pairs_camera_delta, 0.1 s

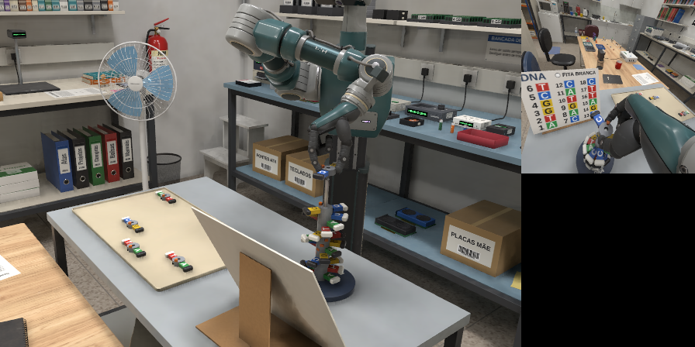R 138 -14 1058, -1 99 -10, -100 -1 -3, 13, tips 15 27 124, 15 67 125, 7 44 65, -10 42 59, -22 41 53. Base. Camera 1457, 2 -94 -33

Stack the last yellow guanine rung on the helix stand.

position x=+0 y=+21 z=+7 rotation rx=+0.1 ry=+0.0 rz=+0.0 grip=-13 thumb thumb_x=+0 thumb_y=+5 thumb_z=-1 index index_x=+1 index_y=-5 index_z=-1 middle middle_x=+0 middle_y=+0 middle_z=+0 ring ring_x=+0 ring_y=+0 ring_z=-1 little little_x=+0 little_y=+0 little_z=+0 | base forward=+0 left=+0 turn_left=+0.0
